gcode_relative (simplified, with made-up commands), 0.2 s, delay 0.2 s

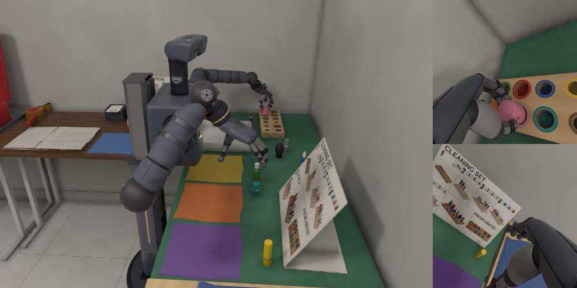R 299 -419 356, 0 0 -100, 100 0 0, 96, tips 15 -12 123, 21 106 124, 4 106 125, -13 107 122, -28 104 102. L 433 729 84, 0 0 -100, -82 -57 0, 32, tips 16 -22 125, 24 -69 125, 6 -70 125, -10 -43 56, -22 -41 51. Base. Camera 299 -1293 842, -7 89 -45, 100 8 -1

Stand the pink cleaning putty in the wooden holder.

T2 G91 G1 X0.4 Y0.0 Z-5.1 A0.0 B0.0 C0.0 S17.6
